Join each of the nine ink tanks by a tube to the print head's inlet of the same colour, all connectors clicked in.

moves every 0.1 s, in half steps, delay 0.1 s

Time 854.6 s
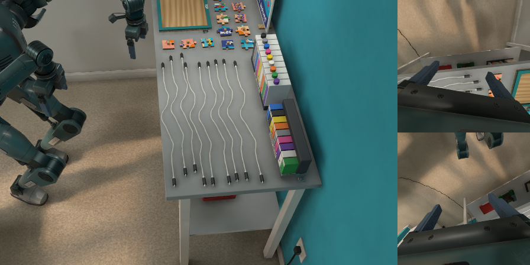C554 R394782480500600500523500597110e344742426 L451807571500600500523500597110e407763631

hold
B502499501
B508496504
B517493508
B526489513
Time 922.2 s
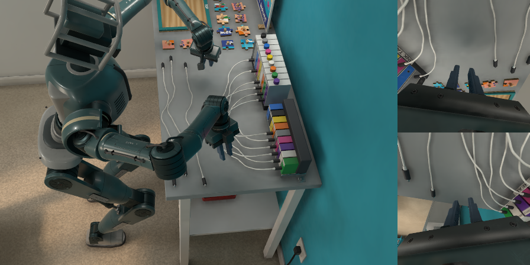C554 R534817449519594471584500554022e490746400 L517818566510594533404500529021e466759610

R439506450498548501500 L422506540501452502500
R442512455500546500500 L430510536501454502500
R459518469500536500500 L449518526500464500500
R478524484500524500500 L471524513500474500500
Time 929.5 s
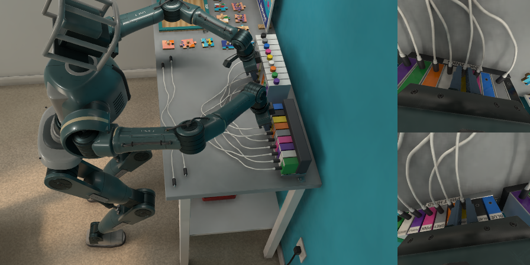C554 R578825491534594504487500599012e507765436 L569826554534594505488500599011e486769588

R496498499501500502500 L496498499500500500500
R496498499 L496498499
hold
hold
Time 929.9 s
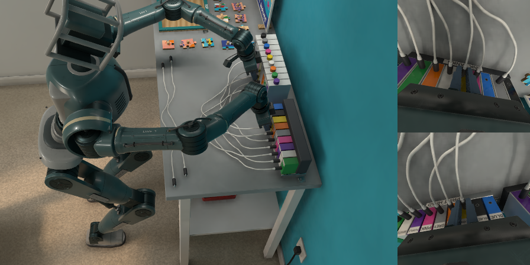C554 R578825491533594504487500599012e508765435 L569826554533594505488500599011e486768589

R498498499500500500510 L498498499498500501510
hold
R498498499 L500498500
R502498499 L500498500
R491484499 L489484499
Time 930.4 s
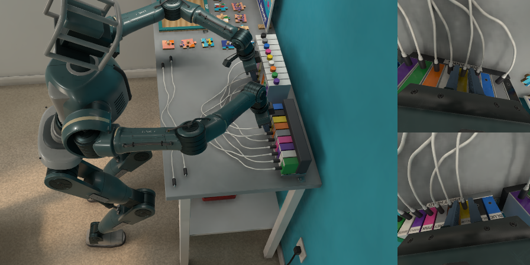C554 R577824491533594504487500599022e507765435 L569826554533594504488500599021e485768589

R473468494500504500500 L471466501500494500500
R454458481500520500500 L449458509500478500500
R441462470500538500500 L430462517500462500500
R429478459500546500500e480454456 L417478530500454500500e464470547
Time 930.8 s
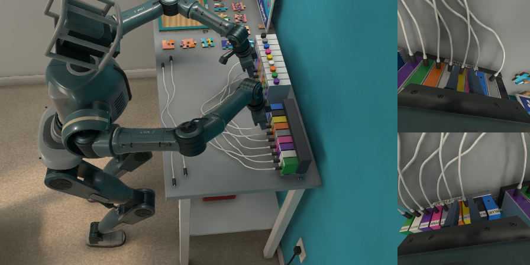C554 R570817488533594501498500600022e505757428 L561819555533594507477500597021e480763596

R423494453501548502500 L411494536501450502500e460476546
R419502447501550502500 L407502537501450502500e459484544
R419504447498550501500 L407504537500450500500
R419502447498550501500 L405504538500448500500
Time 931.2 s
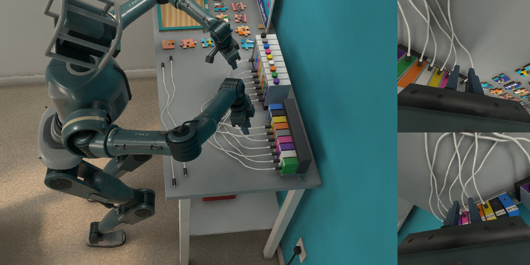C554 R553816478532594489534500594022e500750418 L541817562528594519443500582021e471759606

R418502450501550502500 L403504538501448502500
R417504448501550502500 L405502538499448502500
R417504448498550501500 L405502538499448502500e454496535
R418502450498550501500 L404502536501448502500
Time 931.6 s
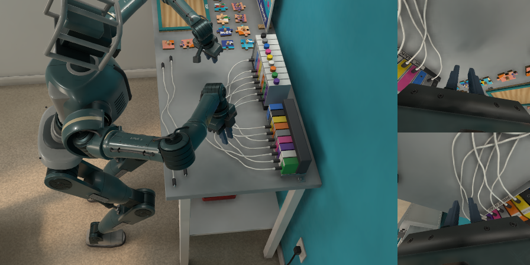C554 R535816466526594478566500575022e496747409 L521818571519594528416501555021e461759615

R418502450499550502500e477486467 L404502536500450500500
R417502448501550502500e474490464 L402504536500448500500
R416502450500550500500e474494464 L404504536501448502500
R418506452498548501500e477500465 L407506533501450502500
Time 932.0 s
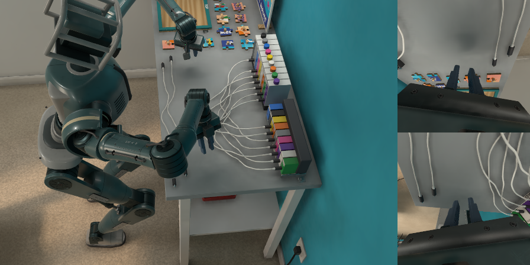C554 R517817456516594470589499546022e490745401 L500818579508594533402501520021e450761622

R426510458499546502500e479504467 L413510531501454502500
R447518470501536502500e487506479 L436518524501464502500
R470526484500524500500 L464526513501476502500
R487526491498514501500 L485526505501486502500
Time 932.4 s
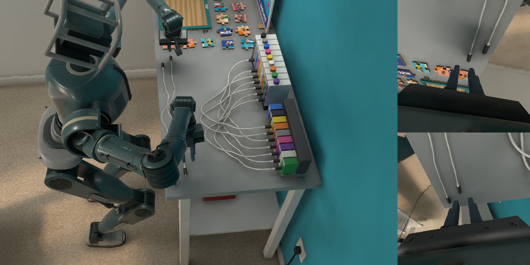C554 R503820448506594467598500518022e487746396 L484821584497594534401501489021e440765626

R497518497 L496518501
R500510500 L500510500500498500500
L500504500
hold
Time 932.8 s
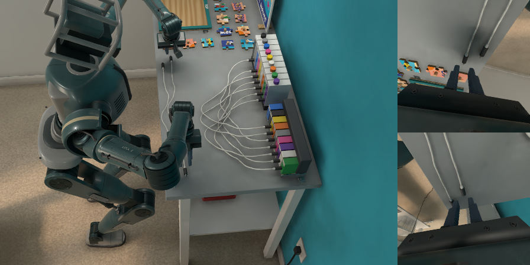C554 R502823447505594466599500514022e488747396 L482824585495594534401500485021e441766626

hold
hold
R498518501502502499500 L498520501498502501500
R497538503502506499500 L496538499498504501500
R499546502 L496546499498504501500
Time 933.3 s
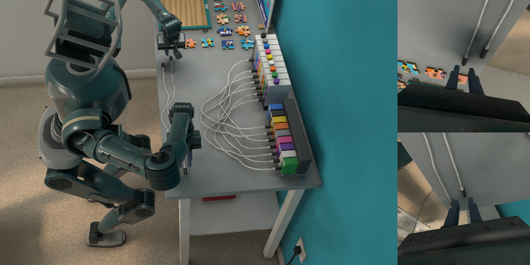C554 R502827447504594466599500512022e490749397 L482828585495594534401500486021e440767626

R500542500500502500500 L498542501
R498532501 L500532500500502500500
R498520501 L502520499
R500510500 L500510500
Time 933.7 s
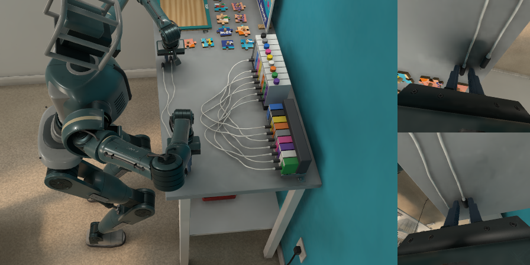C554 R502834447504594466599500511022e492753398 L482835585496594533401500488022e441770626

hold
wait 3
R500502500500500500479 L500504500500500500479
hold
hold
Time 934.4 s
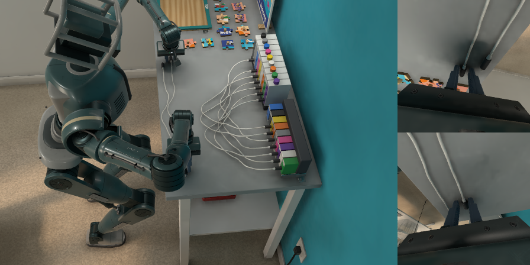C554 R502835447504594466599500511014e492753398 L481835585496594534401500488018e441770627

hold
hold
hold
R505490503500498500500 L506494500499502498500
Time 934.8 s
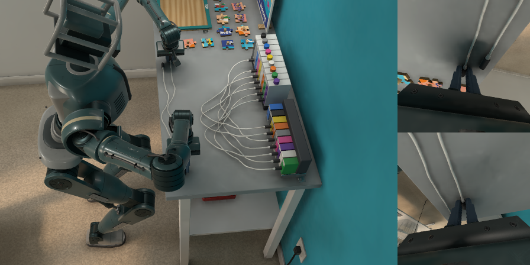C554 R502835447504594466599500511012e492753398 L481835584495594534401500488011e441770626

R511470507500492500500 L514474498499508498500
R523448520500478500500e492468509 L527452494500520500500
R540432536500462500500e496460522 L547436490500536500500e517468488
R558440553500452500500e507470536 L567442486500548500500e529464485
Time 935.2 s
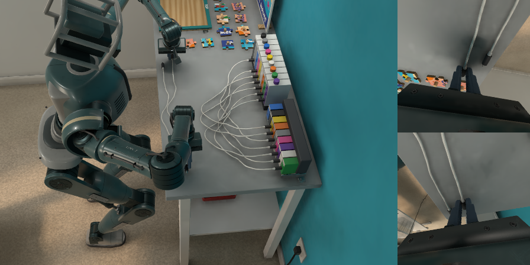C554 R506827451508594467597500523012e491747400 L486828584500594534400500499011e443766625

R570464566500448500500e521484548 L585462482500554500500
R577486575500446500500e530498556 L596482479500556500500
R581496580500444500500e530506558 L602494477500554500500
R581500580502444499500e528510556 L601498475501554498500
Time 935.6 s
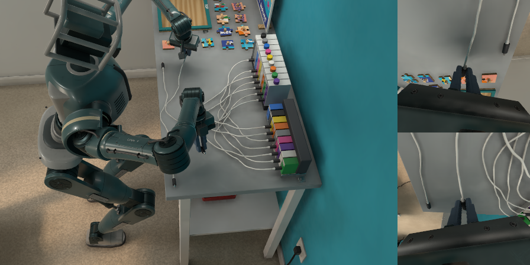C554 R521819465519594472581501559012e497746412 L505821579512594531408500538011e453761620

R582502582502444499500 L601500475501556498500
R582502582501444498500 L601500475499556498500
R582502582501444498500 L599502476500556500500
R582502582502444499500 L601500475500556500500
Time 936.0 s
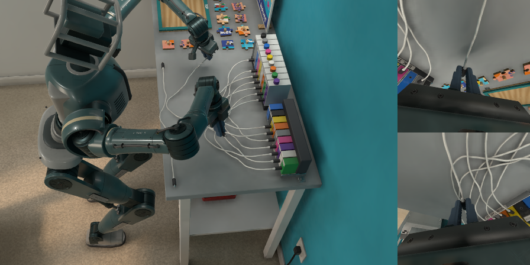C554 R539819483529594483550500587012e502750425 L527821574524594523431500572011e463761614

R581502580502446499500 L599502476499554498500
R584508575499444498500 L598508478499554498500e541508464
R587516565499444498500 L598518485499554498500e543514462
R579522547501454498500 L584522493501548498500e536520468
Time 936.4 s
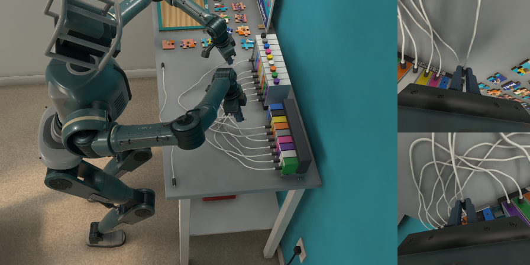C554 R556820500533594496511501599012e506758437 L549822569531594512465500594011e472764606

R565522526501466498500 L563522502501536498500
R547516509501478498500 L541516504500520500500
R532510503 L528508504
R518504503500498500500 L517502501
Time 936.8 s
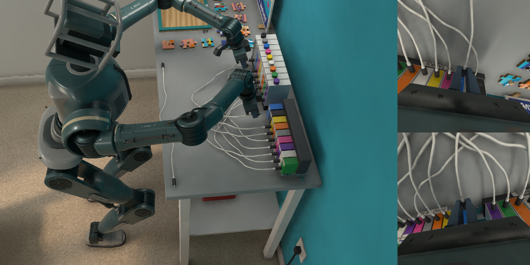C554 R569824505534594504488500599012e507764443 L561826569533594504487500599011e477767601

R507500502
hold
hold
hold
